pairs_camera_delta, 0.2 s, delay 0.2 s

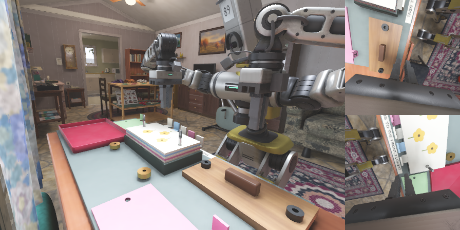R -24 -38 639, -2 97 25, -79 13 -60, 12. L 193 19 403, -2 97 24, 79 -13 60, 12. Base. Camera 255, 2 -97 -24

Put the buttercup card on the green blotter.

R: position x=+16 y=+26 z=-25 rotation rx=-0.2 ry=+0.0 rz=+0.0 | L: position x=+0 y=+0 z=+0 rotation rx=+0.1 ry=+0.0 rz=+0.0 | base forward=+0 left=+0 turn_left=+0.0
